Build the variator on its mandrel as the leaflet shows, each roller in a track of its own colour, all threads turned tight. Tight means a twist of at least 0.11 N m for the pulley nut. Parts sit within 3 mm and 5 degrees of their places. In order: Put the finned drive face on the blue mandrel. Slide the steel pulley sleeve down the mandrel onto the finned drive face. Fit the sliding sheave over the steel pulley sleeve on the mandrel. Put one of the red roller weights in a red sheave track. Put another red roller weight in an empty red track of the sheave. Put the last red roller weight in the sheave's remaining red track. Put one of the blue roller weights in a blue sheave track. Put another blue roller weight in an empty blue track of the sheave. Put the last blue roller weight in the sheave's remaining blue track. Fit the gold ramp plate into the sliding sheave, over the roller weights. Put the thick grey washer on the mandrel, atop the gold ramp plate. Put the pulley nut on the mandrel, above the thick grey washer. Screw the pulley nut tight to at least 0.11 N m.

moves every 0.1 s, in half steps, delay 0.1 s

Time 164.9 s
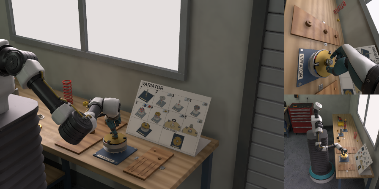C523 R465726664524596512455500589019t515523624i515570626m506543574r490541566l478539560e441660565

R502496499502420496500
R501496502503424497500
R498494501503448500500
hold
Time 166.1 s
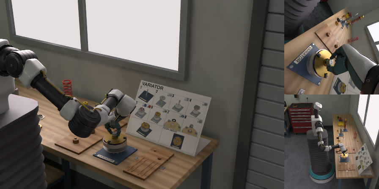C523 R466726664516595527414500551011t515528624i515565626m506543574r490541566l478539560e444662574

R497498503498546501500t500502499i500495498
R497498503496568501500t501510497i502488496m500500498r500500498l501501498
R495498504497578503500t502518494i503480492m500500497r500500497
R497496505497580505500t503520493i504478491l501501497
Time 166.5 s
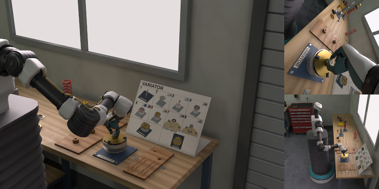C523 R466726664522596519434500575009t515530624i515564626m506544573r490541565l479539559e443659567

R498496507498582510500i504477492m500500497r500500497
R501496507496584514500m500500497r500500497l500500498
R501496504497592518500i503478492m500500497l500500498
R502496506499600523500m500500497r500500497l500500498
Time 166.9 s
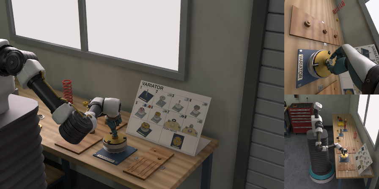C523 R466726665520598504483499599008t515531624i516563626m506544570r490541562l479540556e433669566

R505496503504606529500
R506496500511612530500m500500497r500501497l500501498
R506496498518618530500
R503496495524622527500t501519494m500500497r500501497l500501498
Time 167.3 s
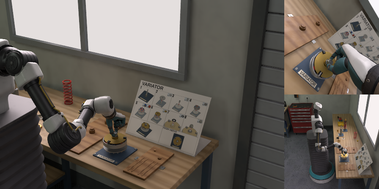C523 R466726665501600500553499584008t516531624i515563626m506544566r490541559l478540553e420682571

R502498493527622519500
R498498491527624513500m500501498r500501498l500501498
R495498494527626506500
R492498494523626501500
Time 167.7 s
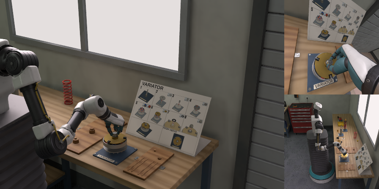C523 R466726664496598521598500517008t516531624i515562626m506545564r490542556l478542551e402694582

R492498497514596498500
R494498500506552498500
hold
hold
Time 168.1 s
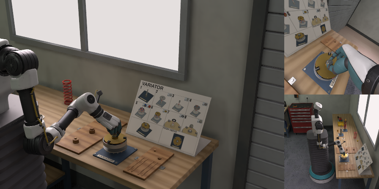C523 R466726665511595528593500463008t515531624i515562626m506545564r490542556l478542551e392698595

Rt501518494i504479492m500500499r500501500
Rt501509498i502490497
Rt500499500i499500500m500500501r500499500
R499496498500496500500t500498500i499502500m500500501r500499500
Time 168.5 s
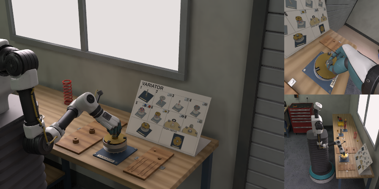C523 R466726664511595528593500463009t515530624i516563626m506545563r490543556l478542551e392698596

R499498498499490498500t500496500i499504500
R501498502494458500500t500494500i500507499m500500502r500499502l500499502
R504496502489422502500m500501504r500499504l500499503
R505494503483400502500t500497500i500503500m500499506l501498506
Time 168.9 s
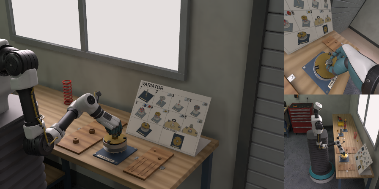C523 R466726664504596526599500487018t515524624i515570625m506545565r490541558l478541552e397696588

R504494505479394497500m500500506r500499506l500499504
R501496510478394493500
R498496510477400489500m500500502r500500504l500500502
R497496508485432492500m500500502r500500502
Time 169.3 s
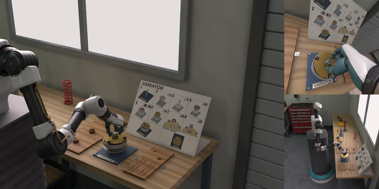C523 R466726664495599509584500554019t515523624i515570626m506545571r490540564l478540557e414686574

Rr500500502
Rm500500502l501500502
R498496501500500500500
hold
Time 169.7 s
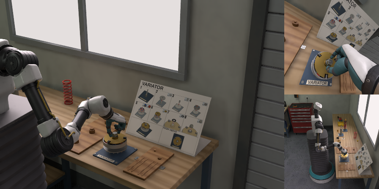C523 R466726665495600506576500565019t515523624i515570626m506544573r490540566l479540559e417684572

Rt500505500i500494500m500499501l500499501
hold
Ri500494500
Rt500504500i500494500
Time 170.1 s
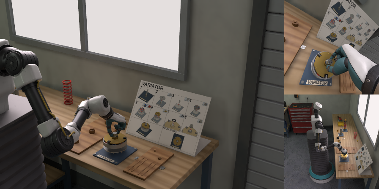C523 R466725664495600506576500565012t515528624i515566626m506543574r490540566l479539560e417684572

Rt500503500i500498499
Rt500504500i500499499
R498498501501506502500t500500499i501495499
R498498501505522503500t501507498i502487497m500500499r500500499l500500499
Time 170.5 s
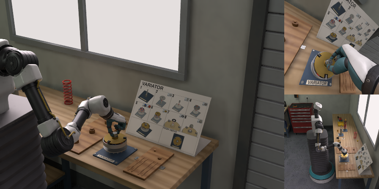C523 R466725665495600506577500564010t515530624i515565626m506543574r490540566l479539560e417684572

R499498498510542505500t501515495i503479494m500500497r500500497l501500497
R497498497514560507500t502521493i504476491
R496500495517570507500m500500497r500500497l501501497
R496500495517574507500t505520493m500500497r500500497l501500497
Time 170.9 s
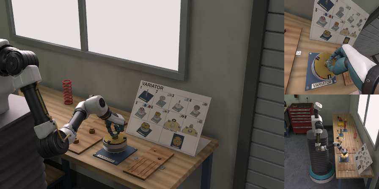C523 R466726665495598517594499534007t512531623i518562626m507543571r491540563l479539557e409689576

R495498497517576504500m500500497
R495498497514576501500t509519494m500500497r500500497l500500498
R493498498510560499500m500500497r500500497l500500498
R496498498504534499500
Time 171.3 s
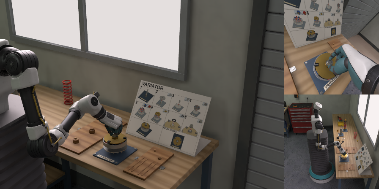C523 R466726665504596528599500486007t510532623i519563626m507544567r491540559l479539554e397696587

Rt512519494m500500497r499501498l500501498
hold
Rt514519494m500501497
Rt511515496i500481493m500501499r500501499
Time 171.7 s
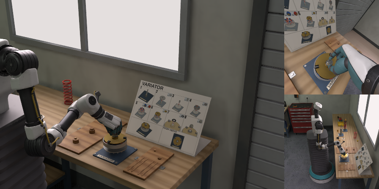C523 R466726664505596528598500481007t510531623i519563626m507544564r490541558l479540552e396697589

R497498500t503505499i499494498m500500501r501500500
Rt499499500i500501500
Rt499497500i500503500r500499501
Rt499495500i501504500
Rt503482501i500517499m500499504r499500503l500500503
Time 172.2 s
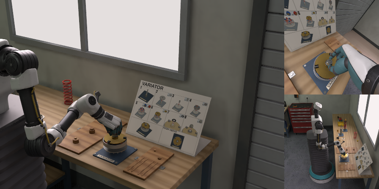C523 R466726664505596528598500481011t509529623i519566626m507544565r491540558l479540552e396697589

R498494501t504481501i498521499m500500506r500500504l500499503
R498482501t504485501i497515499m500500506r500499504
R498466501t503493500m500500505r500501504l500499505
R500452503496500501500i498500500r500501504
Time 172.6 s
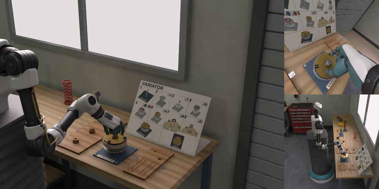C523 R466724664505596528598500481039t513511624i517585625m507543571r490539562l479539555e397696589

R498444501491500502500i499499500m500500502
R496438495477500504500r500500502
R495434488464500505500
R493438483461500507500
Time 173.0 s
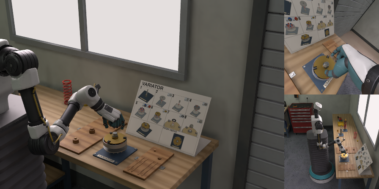C523 R466713663504598518598500481040t515509624i515584625m507543574r490540566l478539559e401697597

R490450479468500506500m500500501
R493470483481500506500
R495484491491500502500
hold
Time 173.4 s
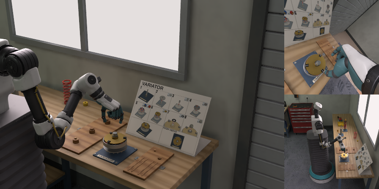C523 R464705659500600501598500481040t515509624i515584625m507543574r490540566l478539559e403697604

hold
R498498501
hold
hold
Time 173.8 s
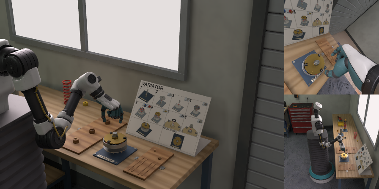C523 R464705658500600500598500481040t515509624i515584625m507543575r490540566l478539559e403697604

hold
hold
hold
hold
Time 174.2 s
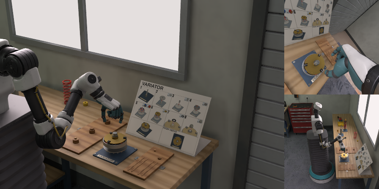C523 R464705658500600500598500481040t515509624i515584625m507543575r490540566l478539559e403697604

hold
hold
hold
hold
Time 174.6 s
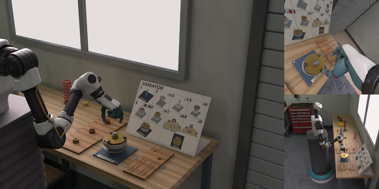C523 R464705658500600500598500481040t515509624i515584625m507543575r490540566l478539559e403697604

done
